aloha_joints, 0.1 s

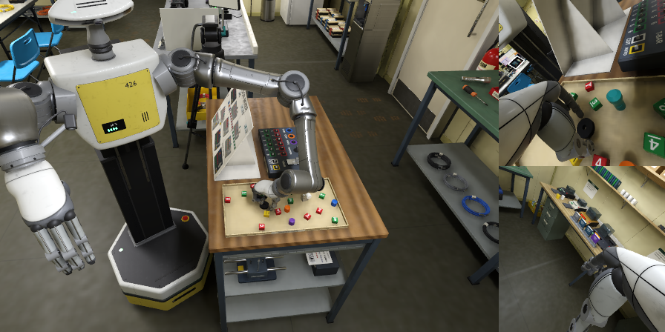R joints 79 66 -37 102 -107 98 -133, 605 -223 423, 0 0 -100, 100 0 0, 104, tips 9 -10 133, 25 112 135, 7 113 135, -11 113 131. L joints 65 64 -92 81 -62 85 39, 484 328 19, -1 0 -100, 95 31 -1, 27, tips 14 -21 134, 16 -81 135, 7 -47 80, -11 -43 71. Torso joints 789. Base. Camera 1033 -152 899, -59 43 -69, 57 82 3
[1.127, 1.113, -1.608, 1.410, -1.077, 1.484, 0.684, 0.26, 0.014, -0.021, 0.134, 0.016, -0.081, 0.135, 0.007, -0.047, 0.080, -0.011, -0.043, 0.071, 1.379, 1.148, -0.644, 1.777, -1.866, 1.714, -2.315, 1.00, 0.009, -0.010, 0.133, 0.025, 0.112, 0.135, 0.007, 0.113, 0.135, -0.011, 0.113, 0.131, 0.789, 0.000, 0.000, 0.000]

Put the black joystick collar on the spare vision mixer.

[1.121, 1.104, -1.611, 1.395, -1.073, 1.489, 0.673, 0.19, 0.015, -0.025, 0.134, 0.016, -0.075, 0.135, 0.007, -0.047, 0.080, -0.011, -0.043, 0.071, 1.381, 1.147, -0.644, 1.775, -1.866, 1.715, -2.316, 1.00, 0.009, -0.010, 0.133, 0.025, 0.112, 0.135, 0.007, 0.113, 0.135, -0.011, 0.113, 0.131, 0.789, 0.000, 0.000, 0.000]
